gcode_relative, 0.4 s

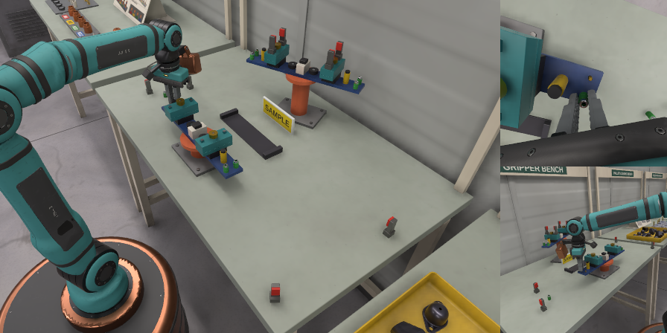R 464 279 98, 0 0 -100, -63 78 0, 15. Base. Camera 221 -806 787, 32 67 -67, 90 -44 0

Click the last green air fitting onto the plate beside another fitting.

G91 G1 X0.2 Y-0.1 Z-0.3 A0.0 B0.0 C0.0 S28.9
